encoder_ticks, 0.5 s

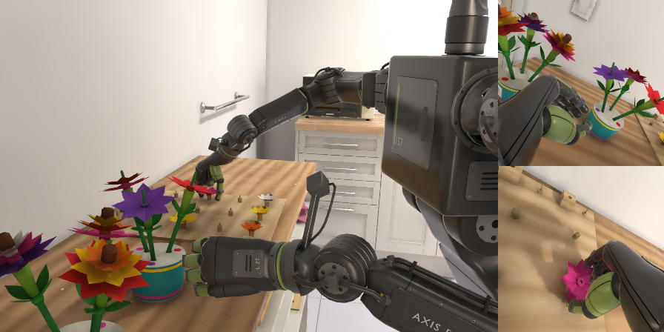R joints 88 81 -111 100 -134 53 -102, 458 -508 24, -1 0 -100, 79 -61 -1, 27, tips 15 17 124, 15 76 126, 6 43 74, -10 40 66, -21 39 59. L joints -4 45 -12 127 43 -28 69, 448 140 130, 30 -87 -40, -95 -25 -16, 11, tips 15 -34 124, 21 -60 125, 4 -60 125, -12 -60 122, -28 -62 109. Torso joints 466. Base. Camera 442 786 419, -7 -97 -23, -100 7 1
3046,2972,789,3190,525,2654,884,27,15,17,124,15,76,126,6,43,74,-10,40,66,-21,39,59,2008,2557,1910,3493,2539,1732,2830,11,15,-34,124,21,-60,125,4,-60,125,-12,-60,122,-28,-62,109,466,0,0,2048

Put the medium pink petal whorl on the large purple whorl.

3055,2979,797,3197,536,2667,869,23,15,19,124,15,70,125,6,43,71,-10,41,63,-21,39,57,2008,2557,1910,3493,2540,1732,2830,11,15,-34,124,21,-59,126,4,-60,125,-13,-60,122,-28,-62,109,466,0,0,2048
